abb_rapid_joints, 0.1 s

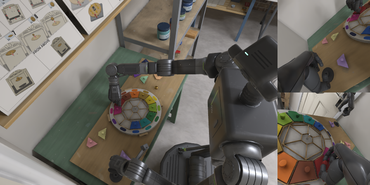R joints 57 19 -37 40 77 -92 -96, 548 -202 42, 0 0 -100, -22 98 -1, 3, tips 18 34 106, 18 57 108, 6 46 63, -10 42 56, -22 42 51. L joints 15 11 -5 119 21 -95 -5, 442 189 106, 0 0 -100, -94 34 0, 14, tips 17 -27 106, 17 -68 108, 6 -44 74, -10 -40 66, -21 -39 59. Torso joints 387. Base. Camera 268 398 1051, 14 -56 -82, -98 -16 -6
T_ROB_R: MoveAbsJ [57.2,19.4,-36.9,40.1,76.9,-92.3,-95.9], vmax, fine, tool0;
T_ROB_R: g_MoveTo 2.6;
T_ROB_R: Set_thumb [17.6,33.8,106.0];
T_ROB_R: Set_index [18.4,57.3,107.9];
T_ROB_R: Set_middle [6.1,45.5,62.7];
T_ROB_R: Set_ring [-9.9,42.2,56.1];
T_ROB_R: Set_little [-21.8,41.8,50.7];
T_ROB_L: MoveAbsJ [15.4,11.4,-4.9,118.6,20.6,-95.1,-5.4], vmax, fine, tool0;
T_ROB_L: g_MoveTo 14.1;
T_ROB_L: Set_thumb [17.4,-26.6,106.4];
T_ROB_L: Set_index [17.1,-67.8,107.8];
T_ROB_L: Set_middle [6.0,-43.6,74.1];
T_ROB_L: Set_ring [-9.6,-40.5,66.3];
T_ROB_L: Set_little [-21.2,-38.9,59.3];
Set_torso [387.3];
Set_base [0.0,0.0,0.0];

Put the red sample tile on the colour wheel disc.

T_ROB_R: MoveAbsJ [57.0,19.1,-36.9,39.1,76.7,-91.8,-96.8], vmax, fine, tool0;
T_ROB_R: g_MoveTo 0.0;
T_ROB_R: Set_thumb [17.8,38.4,103.7];
T_ROB_R: Set_index [19.6,50.6,104.4];
T_ROB_R: Set_middle [6.1,45.5,62.6];
T_ROB_R: Set_ring [-10.0,42.4,56.0];
T_ROB_R: Set_little [-21.2,41.3,51.0];
T_ROB_L: g_MoveTo 14.5;
T_ROB_L: Set_thumb [17.3,-26.6,106.5];
T_ROB_L: Set_index [16.8,-68.3,107.0];
T_ROB_L: Set_middle [5.7,-44.0,73.9];
T_ROB_L: Set_ring [-9.7,-40.5,65.9];
T_ROB_L: Set_little [-21.0,-38.8,59.3];
Set_base [0.0,-0.1,0.0];
